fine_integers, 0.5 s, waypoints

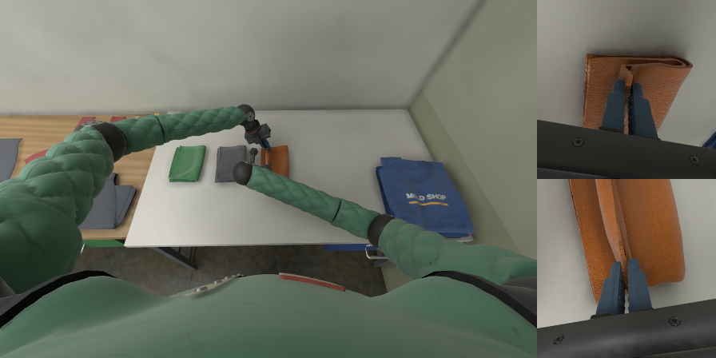R 659 5 866, 50 -40 -77, 0 -89 46, 6. L 806 8 864, -9 -45 -89, 0 -89 45, 6. Base. Head 0 58. Camera 135 3 1674, 52 0 -85, 0 -100 0
65881,486,86599,25839,1669,6915,593,80605,766,86408,26688,-290,-1228,618,0,0,0,6,10130

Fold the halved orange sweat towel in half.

65771,730,86255,25672,1727,6855,434,80614,997,86086,26509,-309,-1170,430,1,7,3,19,10126
